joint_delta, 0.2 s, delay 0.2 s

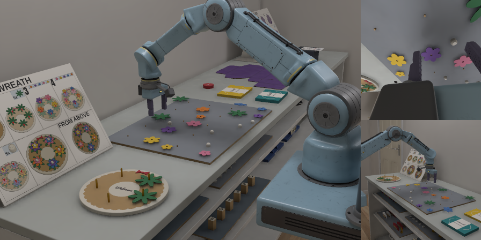R joints 12 53 5 72 -22 65 -23, 686 -96 75, 0 1 -100, -1 -100 -1, 72. Torso joints 493. Base. Camera -146 1094 563, 49 -81 -34, -86 -51 -3

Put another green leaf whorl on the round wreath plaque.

R546599494306465616386500
